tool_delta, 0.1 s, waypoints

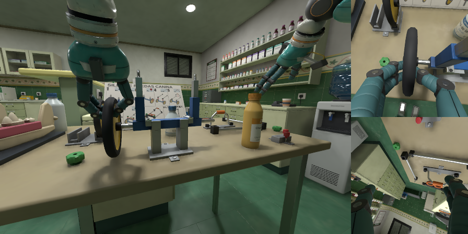R 391 -61 470, 18 68 71, -92 38 -13, 126, tips 0 -75 146, 12 74 147, -12 74 147. L -155 30 276, -23 81 54, 94 4 34, 2, tips 0 10 144, 12 -9 146, -12 -9 146. Base. Head -8 9. Camera 1075, 0 15 99, 100 0 0

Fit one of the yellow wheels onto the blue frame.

R500499500t500500500i500500500m500500500 L499519498500500500498t500473484i500523488m500523488
